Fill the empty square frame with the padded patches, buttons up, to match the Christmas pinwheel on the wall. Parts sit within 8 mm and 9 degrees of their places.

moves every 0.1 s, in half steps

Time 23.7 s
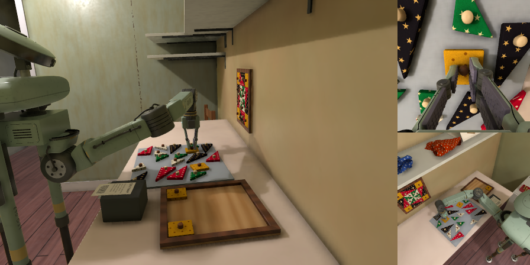C515 R486597563500600500599500513017e461546476

hold
hold
hold
hold
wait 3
R500474500
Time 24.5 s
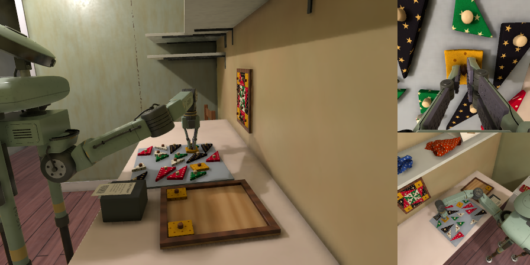C515 R486597563500600500599500513009e461546476

R501450498
R505444484
R510458465
R522470441
R528482420
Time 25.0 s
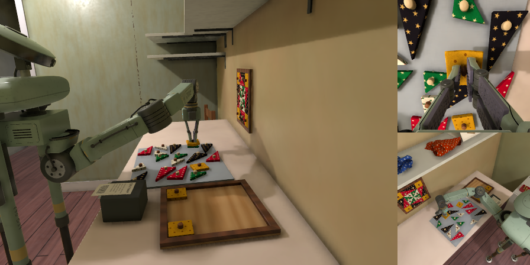C515 R488585555500600500599500513009e459541472

R532492405
R535498395
R536500393
R538500392
R537500395
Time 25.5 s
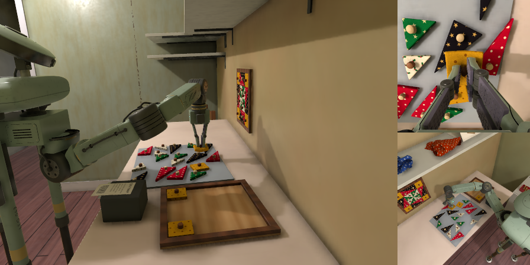C515 R498584528500600501599500513009e457542449

R537500395
R536500393
R536500393
R537500395
R538500390
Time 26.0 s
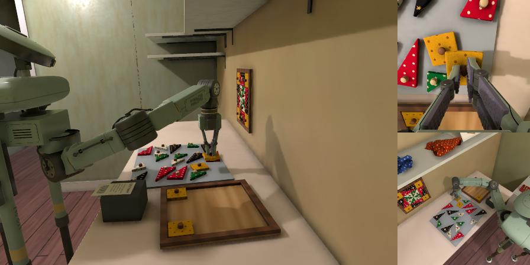C515 R508584500500600501599500513009e452544432

R538500392
R536500393
R536500393
R537502395
R534506400
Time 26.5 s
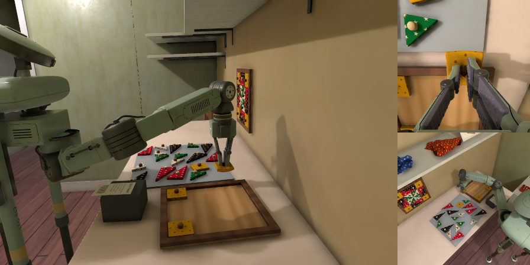C515 R518584471500600501599500513009e446547421

R530512413
R525516430
R516518451498502499500
R508512477
hold
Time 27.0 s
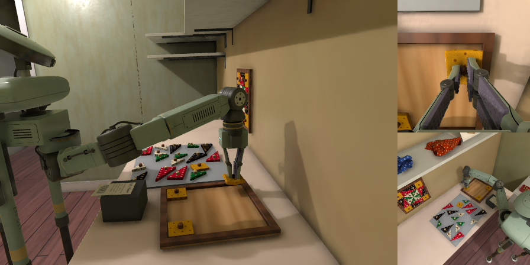C515 R523588455500600500599500512009e445549417

R502500499500500500500
hold
R500500500
hold
hold
R500514500
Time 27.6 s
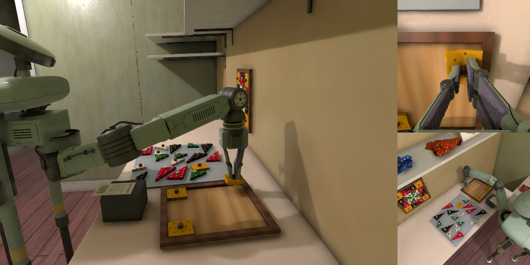C515 R524588455500600500599500512009e445550417

R499528502
R498534501
R500528500
R500520500
R501516502
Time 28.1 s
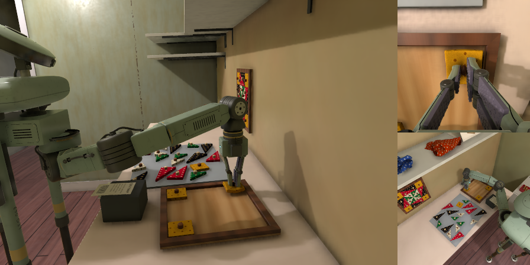C515 R523595455500600500599500512009e445553415

R503510503
R506506506
hold
hold
hold
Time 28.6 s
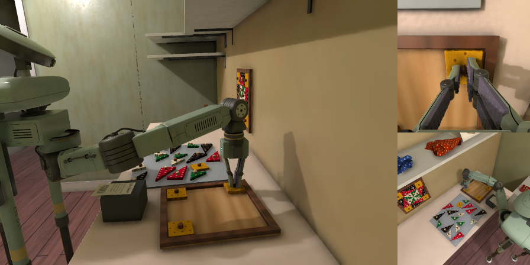C515 R524597456500600500599500512009e445554416

hold
hold
R500500500500500500513
hold
hold
hold
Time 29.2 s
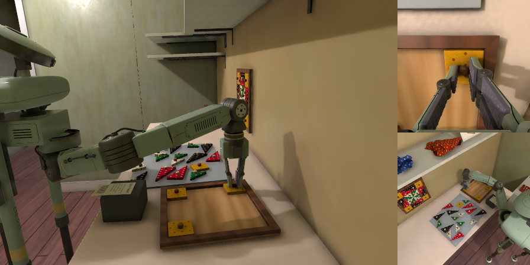C515 R524597456500600500599500512017e445554415

hold
hold
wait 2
R500480500
R499462502
R491460513500498500500
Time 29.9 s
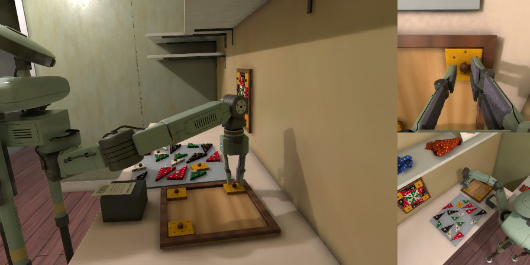C515 R524593456500600500599500512022e445552416

R483468528500494500509
R473476548500492500500
R463486565500492500500
R455494579500492500500
R451498586500492500500
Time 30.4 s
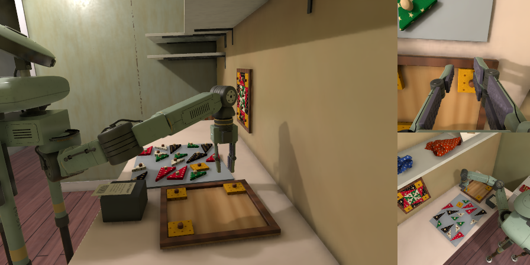C515 R516587470500600500598500519031e445548418

R451500586500492500500
R452500588501492502500
R452500588501492502500
R450502589502492501500
R454506581502492499500
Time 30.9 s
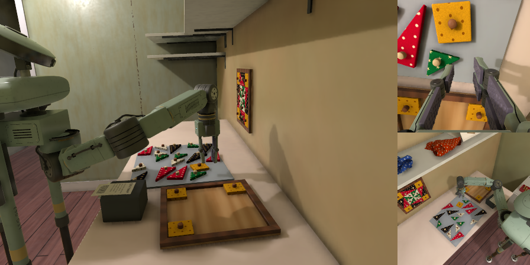C515 R503587493500600500597500526031e448546424

R459510571500492500500
R467514558501492502500
R477518541501494502500
R487512521502496499500
hold
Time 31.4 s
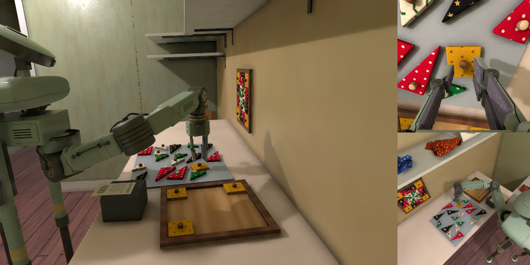C515 R495591506500600500595500532031e451546429

hold
R502500499501500502500
hold
hold
R500516500
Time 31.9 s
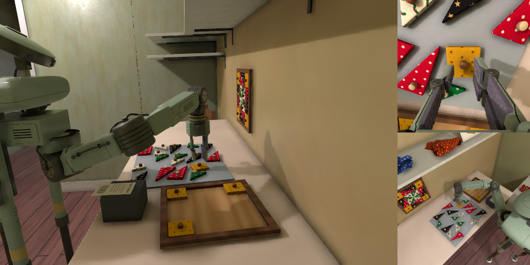C515 R495591506500600500595500532031e451546429

R500530500500500500486
R500532500
R500522500
R500510500
hold
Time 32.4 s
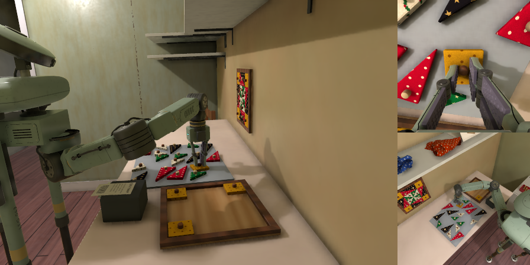C515 R495597506500600500595500532018e452549428

hold
R500500500500500500491
hold
hold
hold
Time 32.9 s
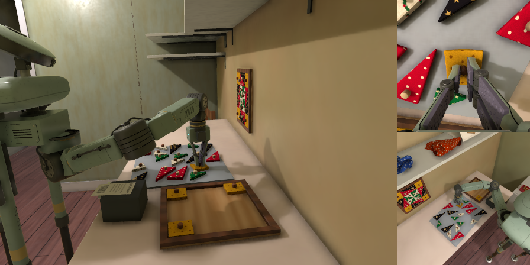C515 R495597506500600500595500532009e452549428

hold
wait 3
R500474500
R499450498
R504446486
R512458469500502500500
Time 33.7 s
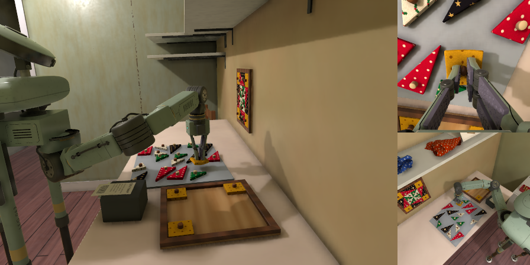C515 R495589505500600500595500532009e451546429

R519472446500504500500
R524482428500506500500
R530490412500506500500
R534496406500504500500
R535500402498504501500e471502461
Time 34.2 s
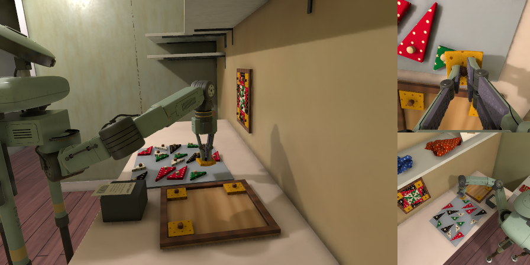C515 R501584488500600501596500528009e445546419

R534502400498506501500
R533500402
R535500402499506498500
R535500403499506498500
R534500404500506500500
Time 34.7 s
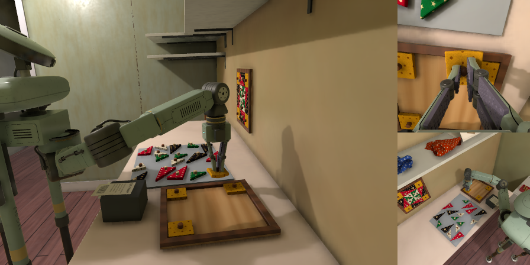C515 R512584460500600500597500523009e439547411

R533500402498504501500
R533500402498504501500
R534500404499506498500
R535500402499506498500
R534502404498504499500
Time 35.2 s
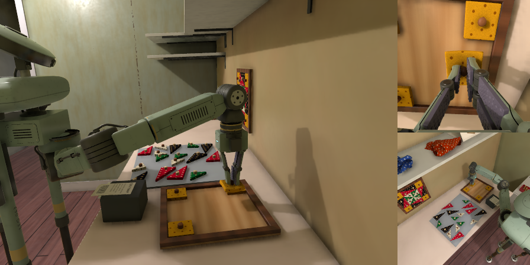C515 R521584433500600501598500519009e438549409

R534504404498504501500
R531506411498506501500
R527510418499506498500
R523516437499504498500
R516518457498504499500
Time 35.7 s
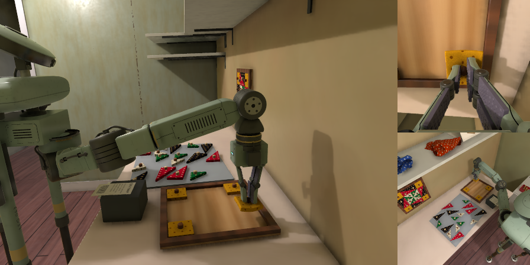C515 R528587410500600501599500514009e442551412

R511512480
hold
hold
R500498500
R500502500
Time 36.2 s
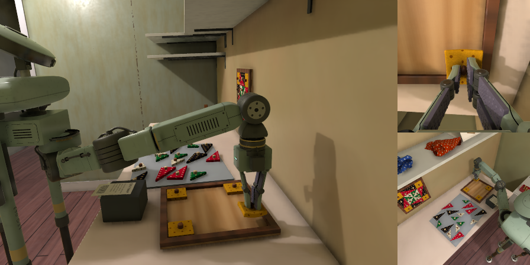C515 R529588408500600500599500513009e443552413

R500514500
R502528501
R502532501
R500528500
R498522499
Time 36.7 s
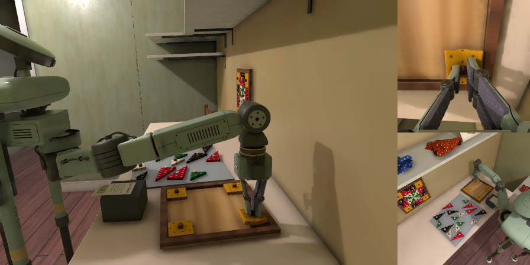C515 R530594408500600500599500513009e442555411

R499516498
R503510497
R507506496
hold
hold
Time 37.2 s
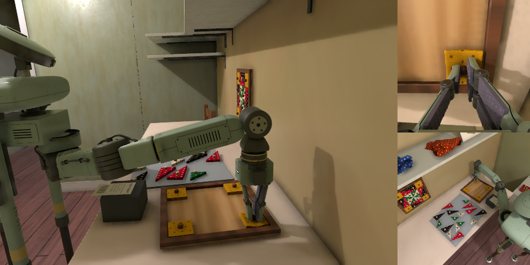C515 R531597407500600500599500513009e442556411

hold
R500500500500500500513
hold
hold
hold
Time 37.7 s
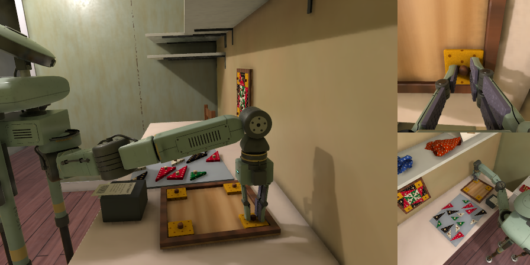C515 R530597407500600500599500513022e442556411

hold
hold
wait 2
R500480500
R499462502
R495458516500496500500
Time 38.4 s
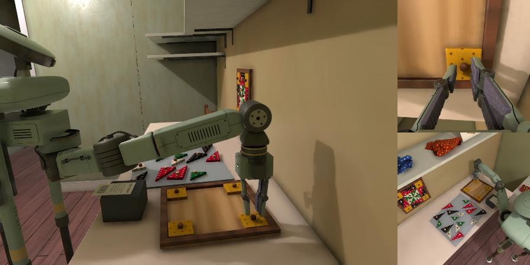C515 R530593407500600500599500513022e443554412

R487468533500494500509
R478478557500490500500
R471486576500488500500
R465492592500488500500
R460498602501488502500
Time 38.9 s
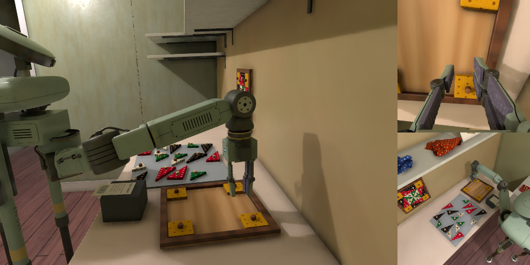C515 R523587426501600499597500523031e438551409

R459500606502488501500
R459500606502488501500
R457500607502488501500
R459500605501488502500
R459500606500488500500
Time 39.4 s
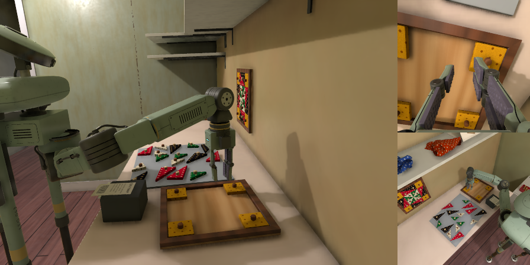C515 R512587454500600499594500534031e437550408

R459500606502488499500
R461500604502488501500
R461500606502488501500
R459500606501488502500
R459500606501488502500
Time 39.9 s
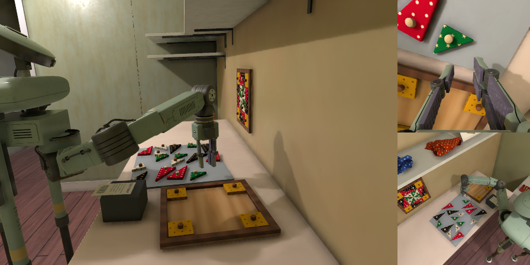C515 R501587482500600499590500544031e443547415

R461500604500488500500
R459500606502486499500
R460500602502488501500
R460500602501488502500
R460500602500488500500
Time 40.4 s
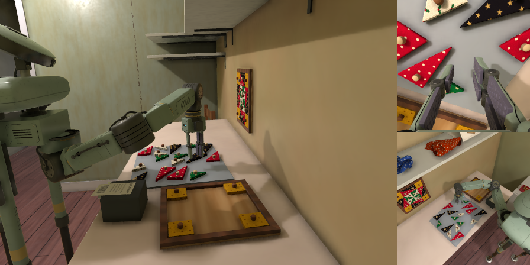C515 R490587511500600499584500554031e451545429

R459500605502488499500
R460500602502488499500
R461500604500488500500
R459500605500488500500
R459500606502488499500
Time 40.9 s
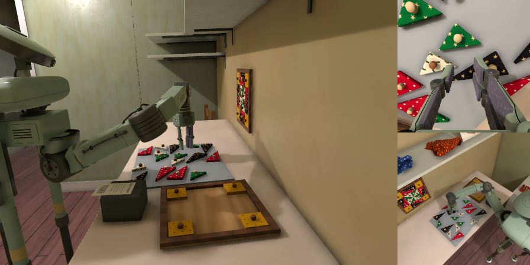C515 R479587538500600499578500563031e457542450

R461500604502488499500
R459500605502488501500
R459502605501486502500
R459504605500486500500
R463506597501488498500
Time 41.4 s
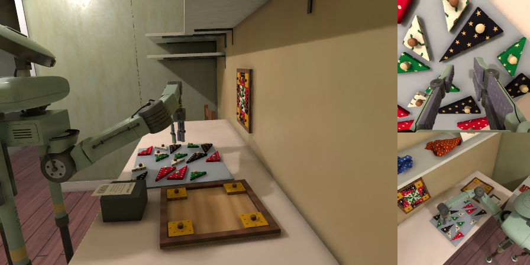C515 R468588566500600499570501572031e459542476

R467508585502488499500
R474514566502488499500
R481518548502490499500
R491512526502494499500
hold
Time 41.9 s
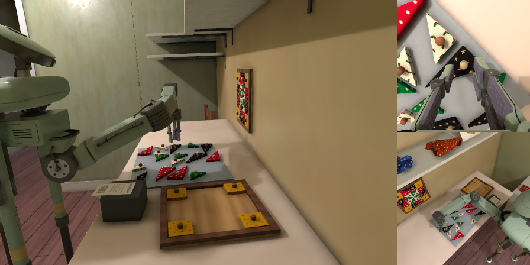C515 R463591580500600500563500577031e458545491

hold
hold
R500514500
R500528500500502500486
R500530500
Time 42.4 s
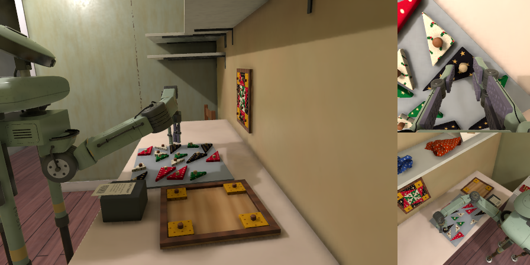C515 R463594580500600500564500577030e458546490

R500522500
R500510500
R500504500
hold
R500500500500500500491
hold
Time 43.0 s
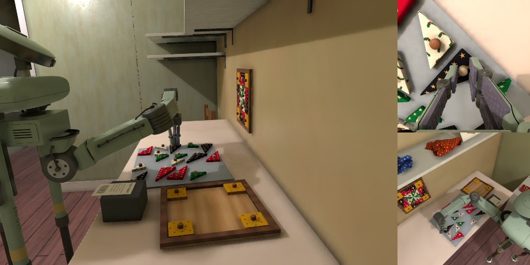C515 R463597580500600500564500577017e459547490

hold
hold
R500500500500500500497
hold
hold
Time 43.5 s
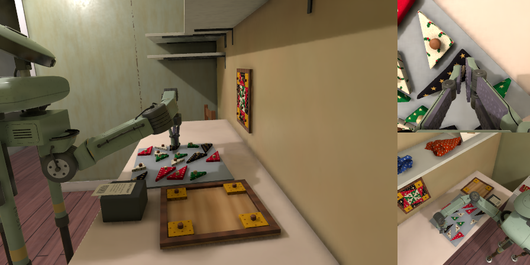C515 R463597580500600500564500577005e459547490

hold
R500474500
R499450498
R501444483
R504456465
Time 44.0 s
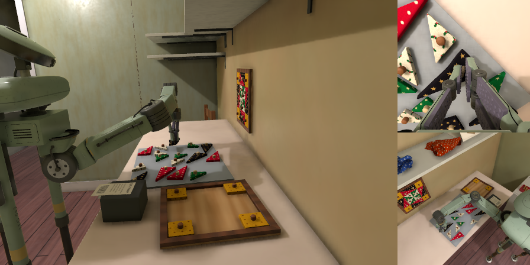C515 R463590579500600500564500577005e458544489

R507470439
R507482420
R511492405
R510496395
R510500388
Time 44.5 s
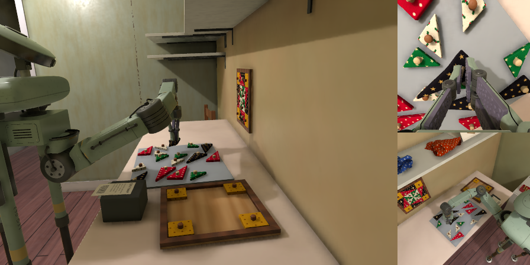C515 R465584557501600501564499577005e459541468

R510500390498502501500
R511500392
R509500391
R510502388
R510500390e468512401
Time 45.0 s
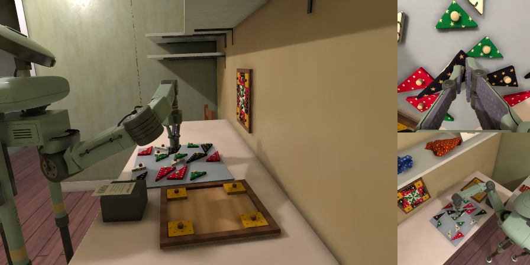C515 R468584527501600500565499576005e455543440

R512500390e462514403
R510500390e460520410
R510502390e455522413
R511500392
R512500390e438506421
